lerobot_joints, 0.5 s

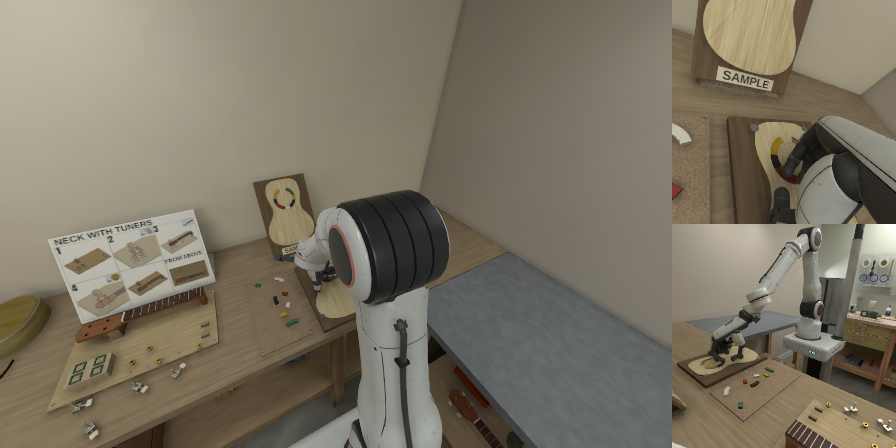R joints 3 11 126 -63 28 78, 581 -86 28, -3 3 -100, 76 -65 -5, 7, tips 24 47 154, 24 89 160, 9 62 105, -14 57 93, -30 56 85. Torso joints 521. Base. Camera 21 119 725, 74 -35 -58, -43 -90 0
{"j1.pos": 3.5, "j2.pos": 11.3, "j3.pos": 126.1, "j4.pos": -63.0, "j5.pos": 27.7, "j6.pos": 78.5, "grip.pos": 5, "thumb_x.pos": 24.3, "thumb_y.pos": 46.7, "thumb_z.pos": 154.2, "index_x.pos": 24.3, "index_y.pos": 88.6, "index_z.pos": 159.9, "middle_x.pos": 8.8, "middle_y.pos": 61.6, "middle_z.pos": 105.2, "ring_x.pos": -14.0, "ring_y.pos": 57.1, "ring_z.pos": 93.4, "little_x.pos": -30.0, "little_y.pos": 55.6, "little_z.pos": 85.0, "t1.pos": 521.5, "forward.pos": 0.0, "left.pos": 0.0, "turn_left.pos": 0.0}

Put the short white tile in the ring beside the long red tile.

{"j1.pos": -10.5, "j2.pos": 15.8, "j3.pos": 116.7, "j4.pos": -61.9, "j5.pos": 61.6, "j6.pos": 94.4, "grip.pos": 5, "thumb_x.pos": 24.3, "thumb_y.pos": 46.6, "thumb_z.pos": 154.2, "index_x.pos": 24.7, "index_y.pos": 87.7, "index_z.pos": 157.7, "middle_x.pos": 8.7, "middle_y.pos": 62.1, "middle_z.pos": 105.2, "ring_x.pos": -14.1, "ring_y.pos": 57.2, "ring_z.pos": 92.9, "little_x.pos": -29.6, "little_y.pos": 56.0, "little_z.pos": 84.5, "t1.pos": 522.0, "forward.pos": 0.0, "left.pos": 0.0, "turn_left.pos": 0.0}
